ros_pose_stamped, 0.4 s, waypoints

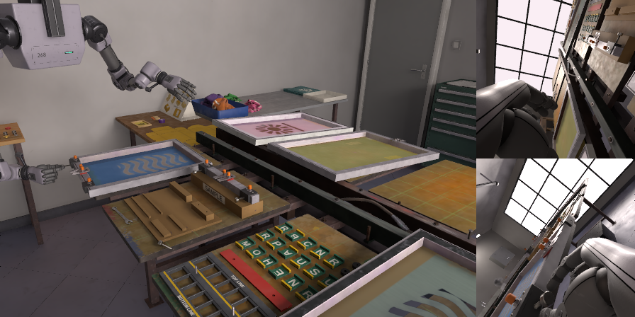R 92 -79 10, 36 93 0, 93 -36 -2, 11, tips 15 28 124, 22 65 126, 5 44 74, -11 40 66, -27 38 60. L 427 413 282, 42 53 -74, -90 36 -26, 96, tips 15 12 123, 26 -105 124, 5 -106 125, -16 -106 122, -40 -102 103. Base. Camera 1662 -883 668, -54 76 -36, 81 58 0
right_pose: {position: {x: 0.0916, y: -0.0792, z: 0.0098}, orientation: {x: -0.588, y: -0.392, z: -0.579, w: 0.406}}
right_gripper: {position: 0.0114}
right_thumb: {thumb_x: 0.0151, thumb_y: 0.0279, thumb_z: 0.1241}
right_index: {index_x: 0.0220, index_y: 0.0649, index_z: 0.1257}
right_middle: {middle_x: 0.0050, middle_y: 0.0436, middle_z: 0.0741}
right_ring: {ring_x: -0.0113, ring_y: 0.0402, ring_z: 0.0661}
right_little: {little_x: -0.0271, little_y: 0.0379, little_z: 0.0597}
left_pose: {position: {x: 0.4267, y: 0.4132, z: 0.2820}, orientation: {x: -0.558, y: 0.746, z: 0.091, w: 0.351}}
left_gripper: {position: 0.0960}
left_thumb: {thumb_x: 0.0150, thumb_y: 0.0120, thumb_z: 0.1231}
left_index: {index_x: 0.0259, index_y: -0.1054, index_z: 0.1244}
left_middle: {middle_x: 0.0050, middle_y: -0.1062, middle_z: 0.1253}
left_ring: {ring_x: -0.0161, ring_y: -0.1063, ring_z: 0.1217}
left_little: {little_x: -0.0397, little_y: -0.1020, little_z: 0.1032}
base: {forward: 0.0000, left: 0.0000, turn_left: 0.000}

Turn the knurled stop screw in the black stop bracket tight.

right_pose: {position: {x: 0.0936, y: -0.0790, z: 0.0113}, orientation: {x: -0.505, y: -0.493, z: -0.645, w: 0.293}}
right_gripper: {position: 0.0118}
right_thumb: {thumb_x: 0.0144, thumb_y: 0.0271, thumb_z: 0.1245}
right_index: {index_x: 0.0215, index_y: 0.0650, index_z: 0.1256}
right_middle: {middle_x: 0.0050, middle_y: 0.0437, middle_z: 0.0734}
right_ring: {ring_x: -0.0114, ring_y: 0.0402, ring_z: 0.0662}
right_little: {little_x: -0.0275, little_y: 0.0383, little_z: 0.0591}
left_pose: {position: {x: 0.4269, y: 0.4133, z: 0.2820}, orientation: {x: -0.558, y: 0.746, z: 0.091, w: 0.351}}
